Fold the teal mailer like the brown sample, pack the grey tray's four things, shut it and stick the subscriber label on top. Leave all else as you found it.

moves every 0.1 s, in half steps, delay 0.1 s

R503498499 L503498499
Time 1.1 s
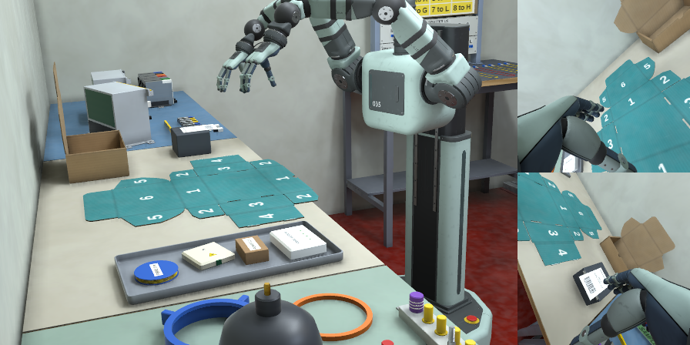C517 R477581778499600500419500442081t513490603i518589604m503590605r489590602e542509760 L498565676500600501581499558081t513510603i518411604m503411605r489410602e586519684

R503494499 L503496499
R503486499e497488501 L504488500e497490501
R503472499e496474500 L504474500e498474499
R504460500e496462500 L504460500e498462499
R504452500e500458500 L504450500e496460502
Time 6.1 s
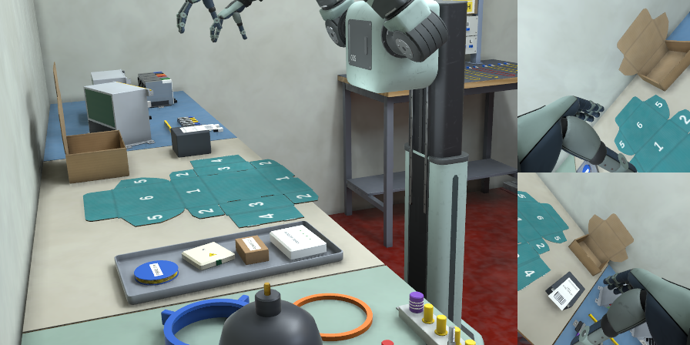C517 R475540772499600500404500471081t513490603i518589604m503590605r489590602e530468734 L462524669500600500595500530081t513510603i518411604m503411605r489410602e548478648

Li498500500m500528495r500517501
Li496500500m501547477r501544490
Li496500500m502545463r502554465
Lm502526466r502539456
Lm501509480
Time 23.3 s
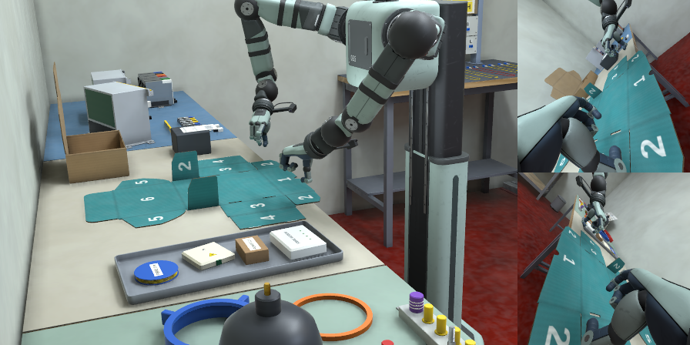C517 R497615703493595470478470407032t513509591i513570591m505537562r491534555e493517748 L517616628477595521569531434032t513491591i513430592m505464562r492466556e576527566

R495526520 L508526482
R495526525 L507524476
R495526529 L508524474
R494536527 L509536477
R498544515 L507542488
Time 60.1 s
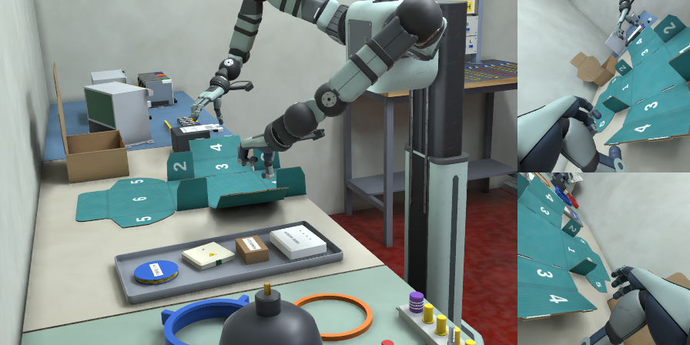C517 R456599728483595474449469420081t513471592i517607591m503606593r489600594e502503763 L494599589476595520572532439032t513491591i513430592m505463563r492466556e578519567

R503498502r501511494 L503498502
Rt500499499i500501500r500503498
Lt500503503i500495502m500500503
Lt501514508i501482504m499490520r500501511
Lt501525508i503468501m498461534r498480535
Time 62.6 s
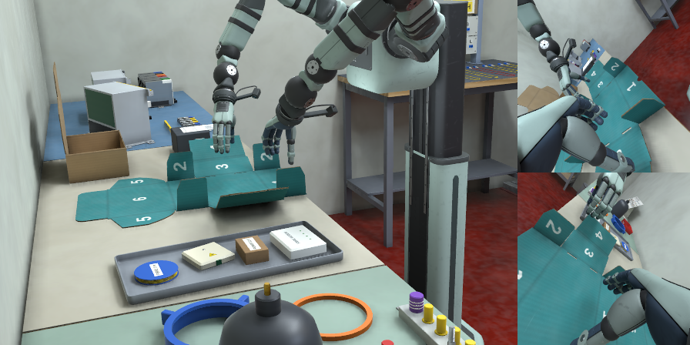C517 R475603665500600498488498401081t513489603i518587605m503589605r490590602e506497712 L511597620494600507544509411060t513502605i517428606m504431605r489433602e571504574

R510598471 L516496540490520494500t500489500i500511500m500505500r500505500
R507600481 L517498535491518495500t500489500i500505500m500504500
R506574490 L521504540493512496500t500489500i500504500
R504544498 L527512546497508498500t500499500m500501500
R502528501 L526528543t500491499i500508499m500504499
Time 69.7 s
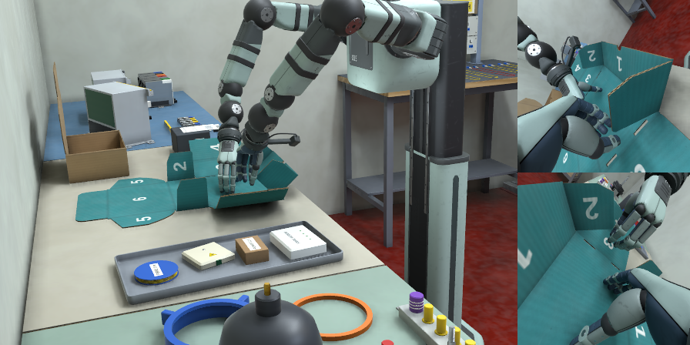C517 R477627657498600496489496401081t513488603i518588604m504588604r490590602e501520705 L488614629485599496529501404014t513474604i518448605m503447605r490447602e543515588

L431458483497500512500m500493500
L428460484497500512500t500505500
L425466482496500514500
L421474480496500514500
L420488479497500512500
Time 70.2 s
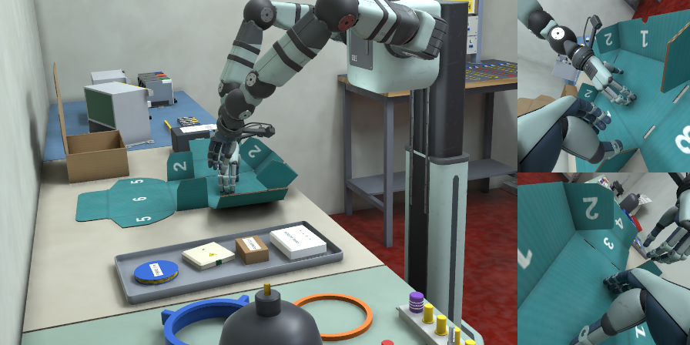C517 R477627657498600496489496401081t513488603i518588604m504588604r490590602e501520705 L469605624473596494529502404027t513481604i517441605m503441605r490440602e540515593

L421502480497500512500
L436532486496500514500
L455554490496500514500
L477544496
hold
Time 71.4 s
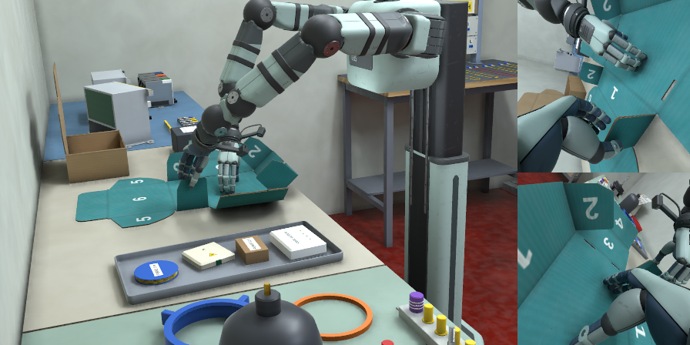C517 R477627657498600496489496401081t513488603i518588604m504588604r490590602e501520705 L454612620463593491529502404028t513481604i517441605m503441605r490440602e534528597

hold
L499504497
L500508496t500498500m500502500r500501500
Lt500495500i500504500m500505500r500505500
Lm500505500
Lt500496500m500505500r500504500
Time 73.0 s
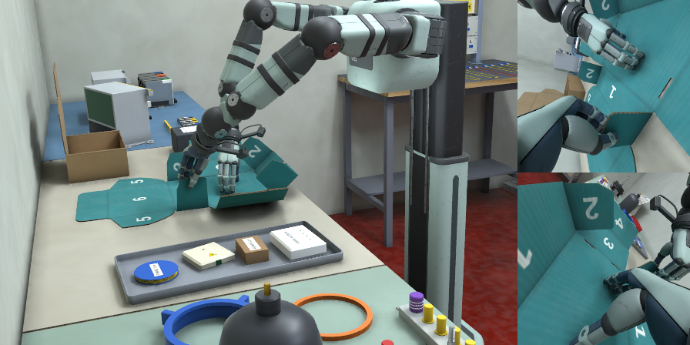C517 R477627657498600496489496401081t513488603i518588604m504588604r490590602e501520705 L454613620463593491529502404003t513470605i517453605m503456606r490456602e534528597

Lt500494499i500501500m500503499r500501500
Lt501485495i500505497m500505498r500502499
Lt502478491i499508495m501507497r500503499
Lt502478490i499509495m501508496r501504498
L502500501t502479491r501505498
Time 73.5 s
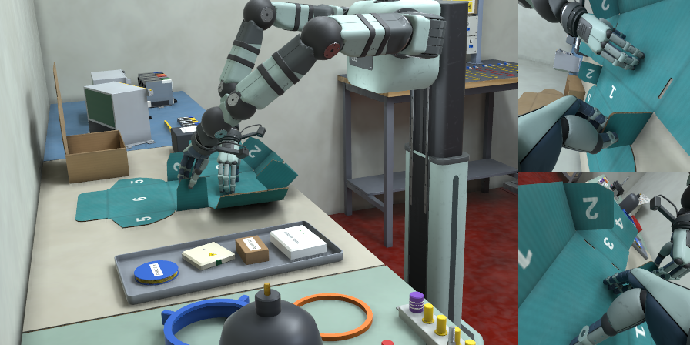C517 R477627657498600496489496401081t513488603i518588604m504588604r490590602e501520705 L454613620463593491529502404000t513468604i517458604m504457606r489456603e534528597

L519490507499500502500i500507497e514486480
L541482512e523464472
L558484515501500503500t503479491
L562492517501500503500
L563502518
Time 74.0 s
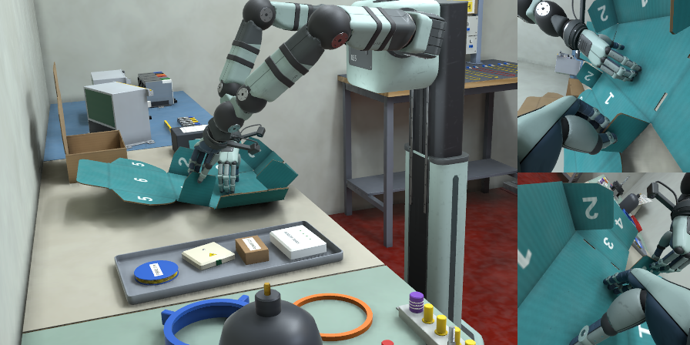C517 R476627657499600496489496401081t513488603i518588604m504588604r490590602e501520705 L463610622460591491529503404000t510468604i517458604m504457605r489457602e539521591

L563514518500500500500
L560528516500500500500t507479491
L553542512498500499500
L547552511498500499500
R504516509 L539558509t509479491m500508495
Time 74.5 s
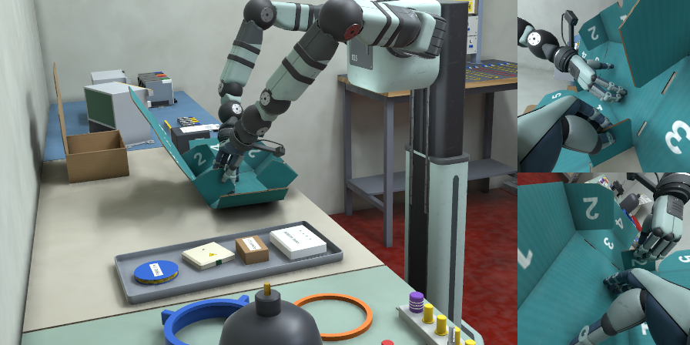C517 R477627657498600496489496401081t513488603i518588604m503588604r490590602e501520705 L477615627458590490528503404000t510468604i517457604m504457605r489457602e543519588

R501478514 L522544501501498498500
R501434522t500508502i500493501m500493501r500488500
R507400532500496500500t500519504i500486503m500489501
R522396545501488503500t501533503i500479502m500486500
R534408561500480504500t500497500i500501500m501500500r500502500 L504506498
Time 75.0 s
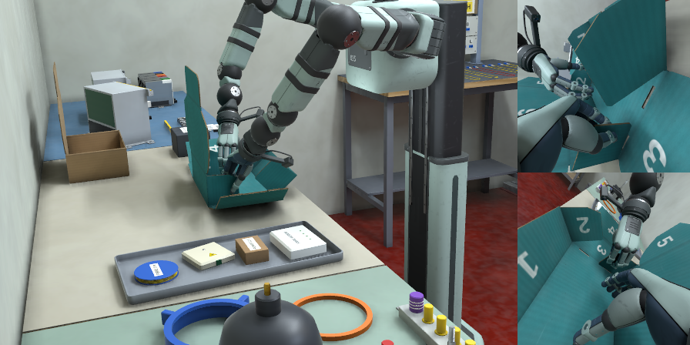C517 R478610664499600498493498400059t512506607i518576607m503579606r490579602e505503708 L479620627458590491528503404000t512468604i517457604m501458604r489458602e543522587

R541422570501474505500t500490498i500503499m500501500r500501500 L504506498
R543436581501472505500t500487497i500504498m500499500r500497500
R541450589501474505500t500500498i500494499m500493500r500491500
R538480598501478503500t500508499i500492499m500490500r500489500
R530504596501484503500t500509500i500491500m500489500r500489500
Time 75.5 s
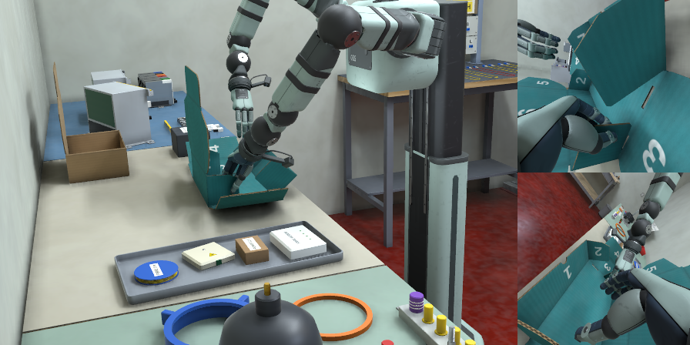C517 R488596683494600498513499401061t513501605i518574606m504576606r490575602e511489716 L479620627458590491528503404000t512468604i517457604m501458604r489458602e543522587

R517512563500492500500t500510500i500490500m500488500r500489500
R507506525t500511500i500489500m500489500r500495500
Rt500510500i500495500m500495500r500495500
Rt500506500i500498500r500496500
Rt501514497i500490498m500494498
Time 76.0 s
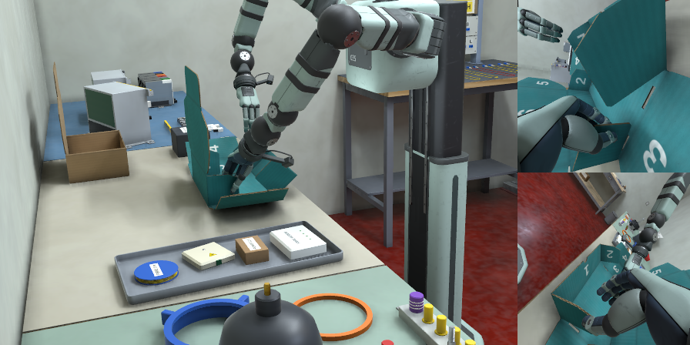C517 R491597694494600498519499402033t513516605i518562605m504562606r490562603e509488723 L479620627458590491528503404000t512468604i517457604m501458604r489458602e543522587

Rt500500499i500498500m500498500
Rt500501500
R497510501500498500500
R489528498500496500500
R488544497
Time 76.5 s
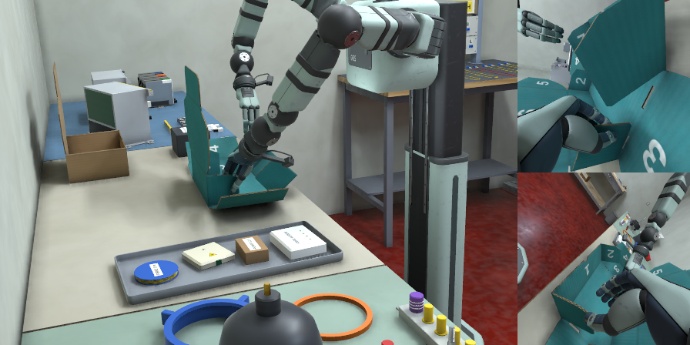C517 R489600694494600498520499402028t513519604i518559605m504560606r490560602e507490723 L479620627458590491528503404000t512468604i517457604m501458604r489458602e543522587

R493550500
R499540502
R502520501
hold
hold
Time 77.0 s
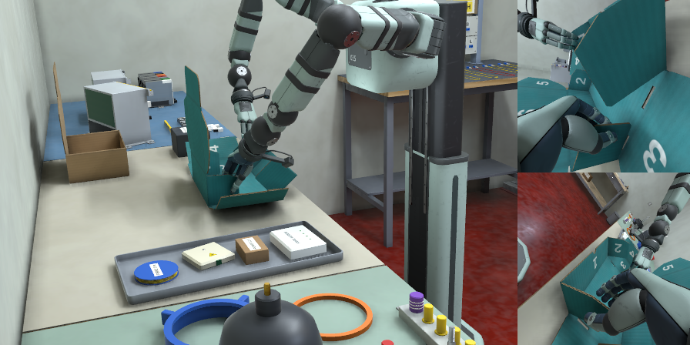C517 R488608693494600498520499402028t513519604i518559605m504560606r490560602e502497722 L479620627458590491528503404000t512468604i517457604m501458604r489458602e543522587

Rt500503500i500496500m500496500r500496500
Rt500505500i500495500m500494500r500494500
Ri500494500
Rt500504500i500494500m500494500r500494500
Rt500504500i500494500m500494500r500494500
Rt500504500i500494500m500494500r500494500 Lm503509496
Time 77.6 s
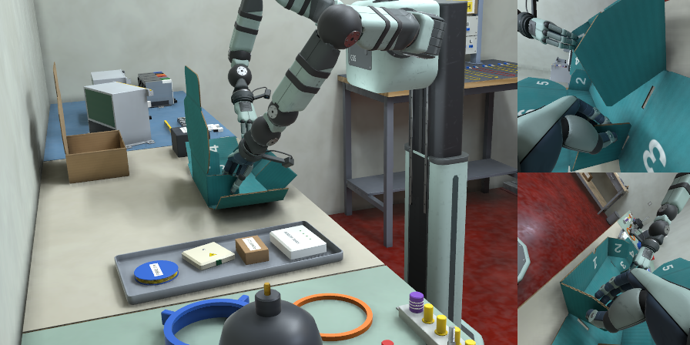C517 R488608693494600498520499402016t513524604i518552606m504553606r490553603e503497722 L479620627458590491528503404000t512468604i517457604m501458604r489458602e543522587

Rt499504500i500494500m500494500r500494500
Rt499504500i500494500m500494500r500494500
Rt500505500i500494500m500494500r500494499 Lm499508496
Rt500505500i500495499m500495499
R490502497501500503500t500505500
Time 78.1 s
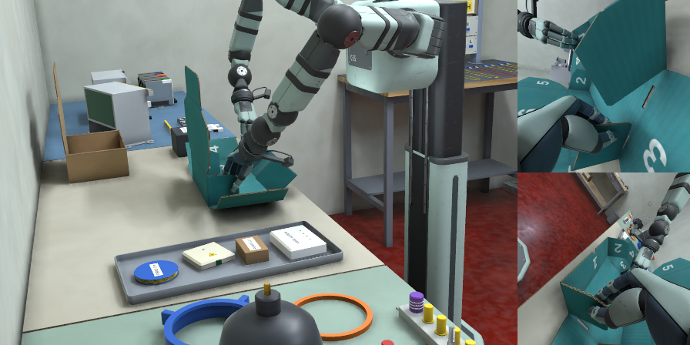C517 R488608693494600498520499402003t513529605i518545606m504545606r490545603e503497722 L479620627458590491528503404000t513468604i517457604m505458605r489458602e543522587

R468504491500500504500t501508497i500495498r500495500
R455512486499500506500t502516494i499492497m500496498r500495500
R451520485498500508500t503522490i499489495m500494496r500497499
R454530487498500508500r501494497 L503508499497498505500
R459538488499500506500i499489495m501493496r502493497 L505510499493494519500
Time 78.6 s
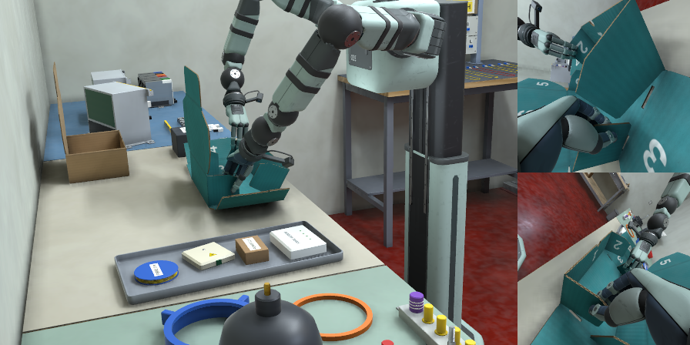C517 R479610691489599497521499402000t513531604i518541605m503543605r489543603e500503722 L479620627458590490528503404000t512467604i517457604m502458605r489458602e543522587

R470534492500500504500t502521491m501493497r502494497 L507510500490492529500t506480492m502509495r501504498
R488522497 L507512500490492533500
L507512500490490533500
L508514498490490533500e508548486
L507514500490490533500e506558490
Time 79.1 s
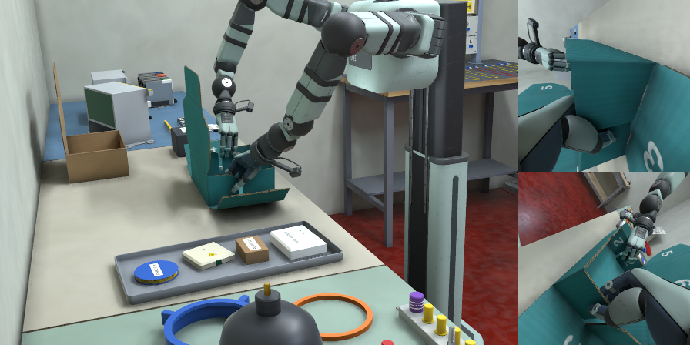C517 R473615689487599496521499402000t514531605i522540605m503542605r490542603e498507722 L479621628436574480534504406000t512468604i517457604m501457605r490457602e545529584

R505506503500500500500i494489495m501495497 L507514500490490533500e506564494
L508514498490492525500i500506498m503511494
Lt502479491i500508497m503507497r500504498
R504504500
L509518496498500508500
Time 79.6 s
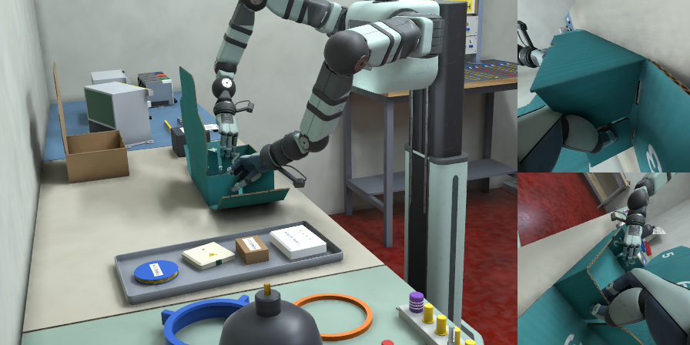C517 R473615689486599496521499402000t512531604i518541605m504542605r490542603e498507722 L479620628426561472539504408000t513467604i518457604m504457606r489456603e545535583

L509518496
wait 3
R504502500
Rt502517493i499492496m500496498r500496498
Rt501506498i499497499m500499499r500499499
Rt500499500i500501500m500501500r500501500
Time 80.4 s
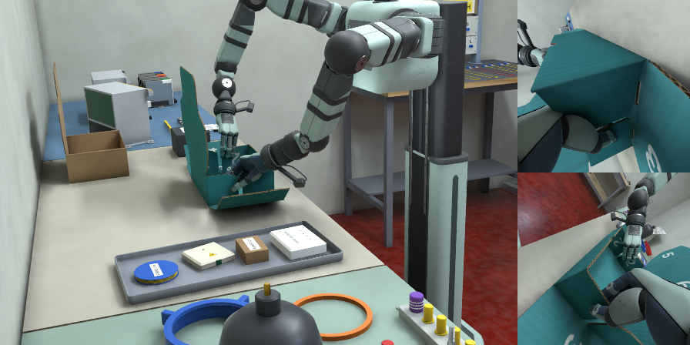C517 R473615689486599496521499402000t512531604i519541605m504542605r489542603e498507722 L479620628426561472539505408000t513467604i518457604m504457606r489456603e546535583

hold
R504500500t500499500i500501500m500501500r500501500
R503500499i501505501m500501500r500502500
Rt501498500i500505500m500503500r500504500
Rt501495499i501513500m500509500r501507500
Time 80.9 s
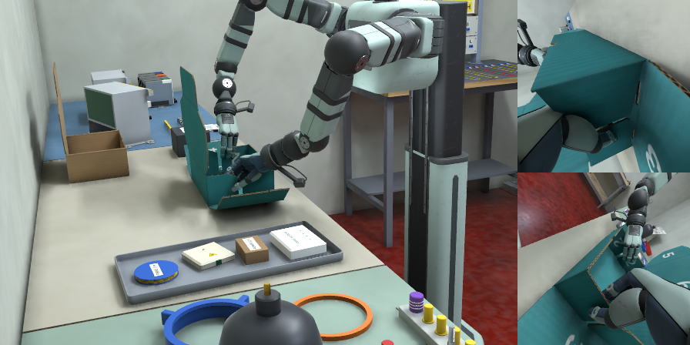C517 R474615689487599496521499402003t512528605i518542605m504544605r490544603e498507722 L479620628426561472539505408000t513467604i518457604m504457606r489456603e546535583

Rt501493499i500516498m500510500r500507499
Rt500496500i500511499m499508500r500508500
Rt500499500i499505499
Rt500502500i499500501
R503490499t500503500
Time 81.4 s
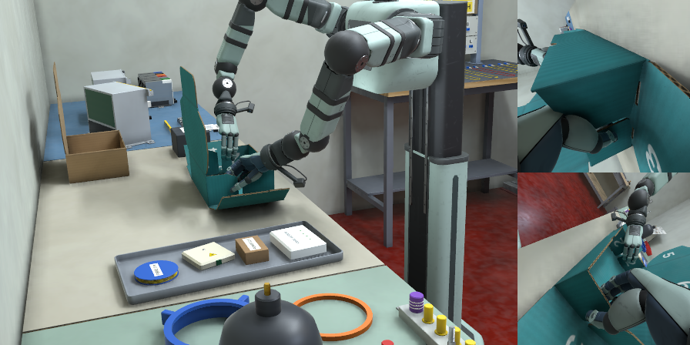C517 R474615689487599496521499402019t513523604i518555605m504554605r490554602e498507722 L479620628426561472539505408000t513467604i518457604m504457606r489456603e546535583

R503454499
R500418504500502500500t500498500i500502500m500503500r500503500
R498422531499512495500t500494500i500506500m500507500r500507500e521446524
R493450563496522486500t500490500i500509500m500510500r500509500
R487476590493532480500t500489500i500511500m500511500r500510500
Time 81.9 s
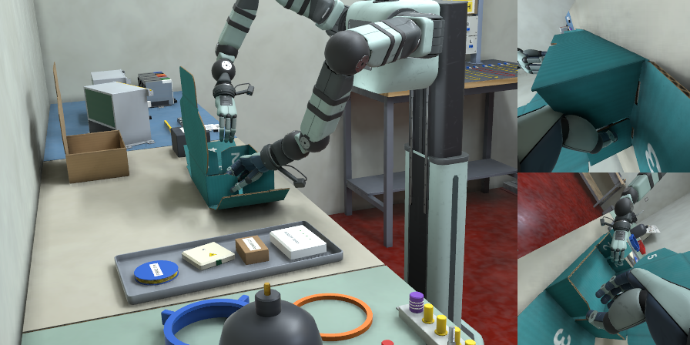C517 R473601696490599496513497401027t513520604i517559605m503560605r490560603e502496728 L479620627426561472539505408000t512467604i518457604m504457606r488456603e546535583

R484490604494538478500t500488500i500512500m500511500r500511500
R485496609494540478500t500488500i500512500m500511500r500512500
R485496609494540478500t500488500i500512500m500511500r500512500
R486494608492540477500t500488500i500511500m500512500r500512499
R485494605492542477500t500488500i500510500m500512500r500512499
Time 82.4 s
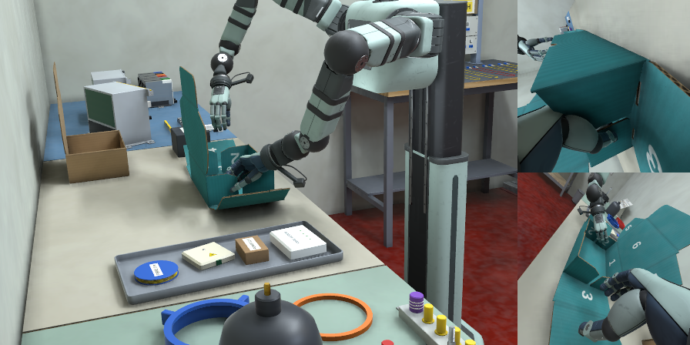C517 R469599724508599490476492403062t512503604i517577605m503577605r490577603e501497751 L479620628426561472539505408000t513467604i518457604m504457606r489456603e546535583

R488498600493544475500t500489499m500510500r500509500
R493506588494546474500i500506500r500507500
R495540564496538479500m500503500
R497574537496526486500t500499500
R502598513497518489500i500501500
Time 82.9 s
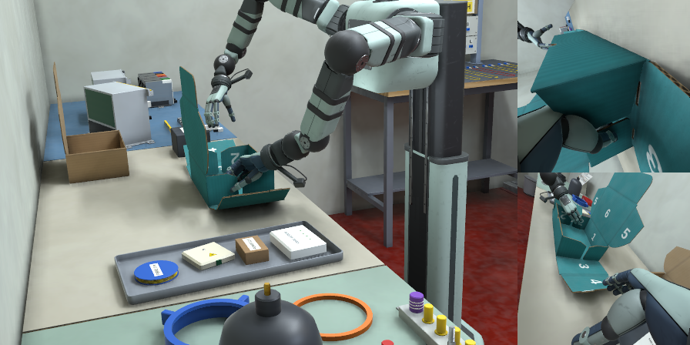C517 R467607744522595479443495418081t512492604i518587605m503586605r490587602e502507768 L479620628426561472539505408000t513467604i518457604m504457606r489456603e546535583

R507598495498516492500
R508564491499512495500t500498499i500502499m500503499r500503500
Rm500503499
Rm500503500r500502500
Ri500503499
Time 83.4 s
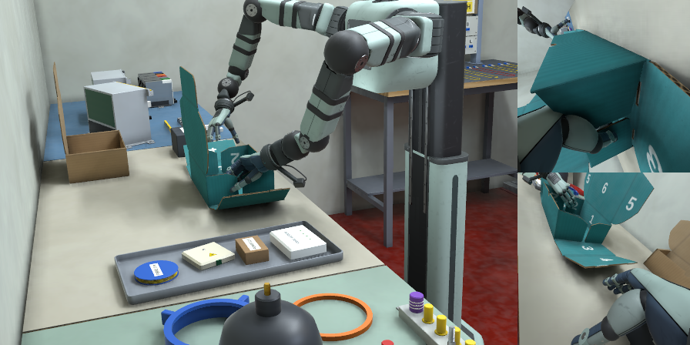C517 R468620743525594475436496423081t512490603i517586605m503589605r490590602e500518770 L479620628426561472539505408000t513467604i518457604m504457606r489456603e546535583

hold
hold
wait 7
R503498495
hold
hold
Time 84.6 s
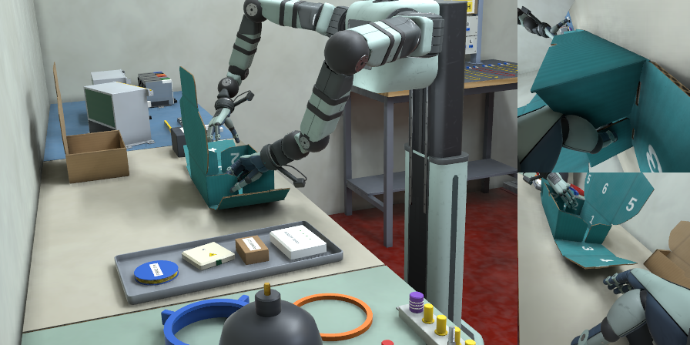C517 R468620743524594475436496423081t512490603i517588604m503590605r490590602e500518770 L479620628426561472539505408000t513467604i518457604m504457606r489456603e546535583

hold
hold
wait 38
R507488472499496506500
R513478450495490513500
R512474447487488518500
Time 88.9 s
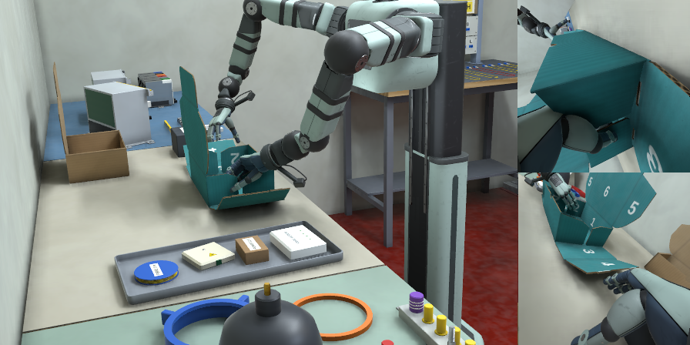C517 R469619739522594475438494422081t512490603i517588604m503590605r490590602e499517769 L479620628426561472539505408000t513467604i518457604m504457606r489456603e546535583

R510478459481490521500
R505486471475490523500
R502488476474488522500
R501488475474490522500
R501488470472492521500
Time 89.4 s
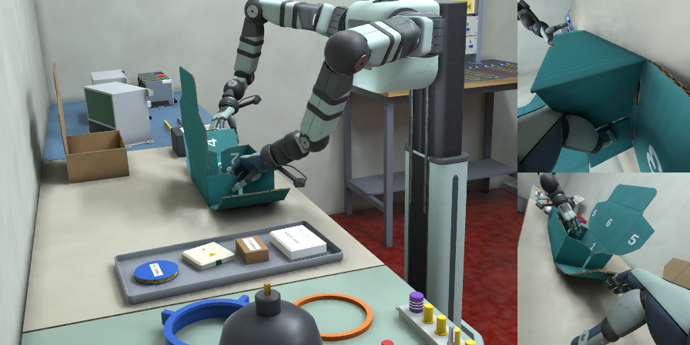C517 R470614729507590456451465420081t512490603i517588604m503590605r490590602e500522774 L479620628426561472539505408000t513467604i518457604m504457606r489456603e546535583

R502492469471494522500
R503494467471494522500e510562527
R502492464471496522500i501502499e513562526 Le498528503
R502490460472496521500e512562519
R503490451473496519500i501503499e512560511
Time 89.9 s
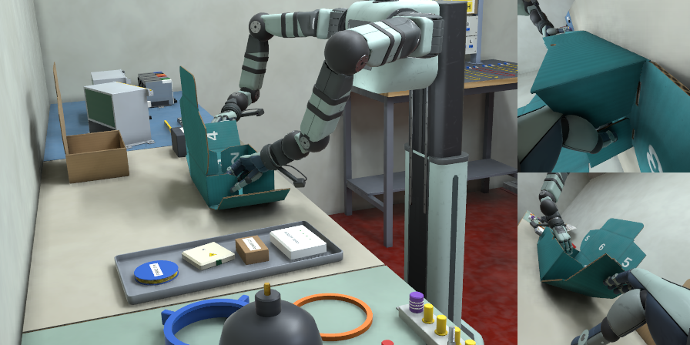C517 R469612721494577436463439430081t512490603i517587605m503590605r490590602e502534779 L479620628426561472539505408000t513467604i518457604m504457606r489456603e546535583

R503490444474496517500e512558507
R502488437478496515500i501505498e506554497
R505490431481494512500e499546486
R503490428485490510500e492538474
R503494428490488510500e489534468
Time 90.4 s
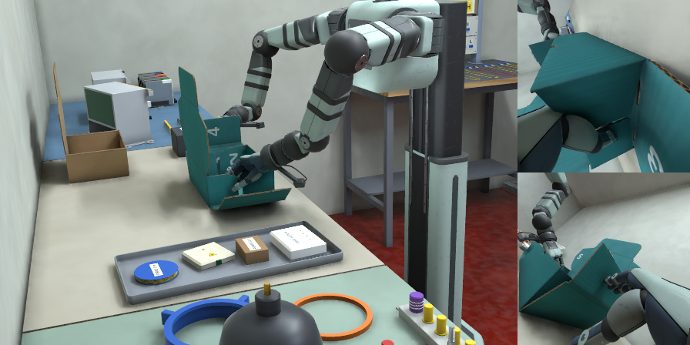C517 R470609704489560421477421444081t512490603i518589604m503590605r490590602e504549778 L479620628426561472539505408000t513467604i518457605m504457606r489456603e546535583

R503496428497484510500
R501500431502480508500t500502501i500501500m500497500r500497500
R499504442508478509500
R498510455514480508500i500500499
R497512461517480507500i500499500
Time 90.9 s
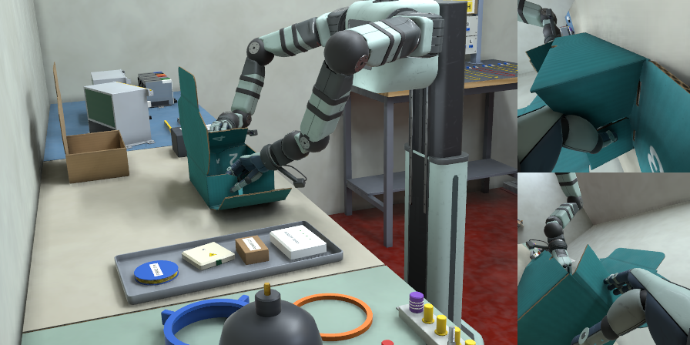C517 R469610689497561421494421439081t512491604i518589604m503588605r490587602e499552767 L479620628426561472539505408000t513467604i518457605m504457606r489457603e546535583

R499514462519482507500t500503501m500498500r500499500
R501516470525484505500i500499501m500497500r500497500
R504516481533488503500t500507502i500501500m500498501
R506516490534490501500t500509502i500499500m500498501
R504516493531492502500t500509501i500498500m500497501r500498500
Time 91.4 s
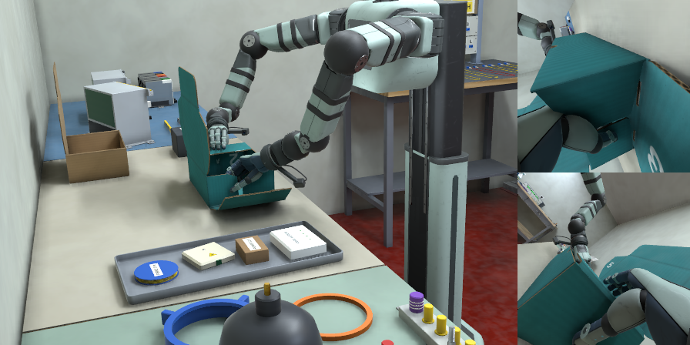C517 R469614683504577437505437423079t512497605i518588604m503587605r490585602e494543759 L479620628426561472539505408000t513467604i518457605m504457606r489457603e546535583

R505514496529492503500
R505510496524492502500t501504500m501496500r500497501
R505510496520494502500i500501500m501496500
R504508498520494502500t501502500r500497500
R503508499520494502500i500501500m500497500r500499500
